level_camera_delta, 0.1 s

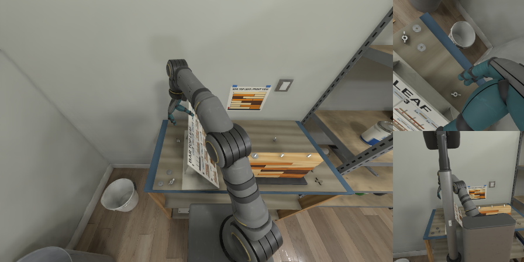R -62 401 450, 50 86 1, -86 50 -2, 81, tips 13 -10 103, 17 88 105, 3 89 105. Base. Head 0 47. Camera 713, 0 73 68, 100 0 0

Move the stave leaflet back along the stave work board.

R512515500500500500482t499516502i500490501m500489500 B500500500
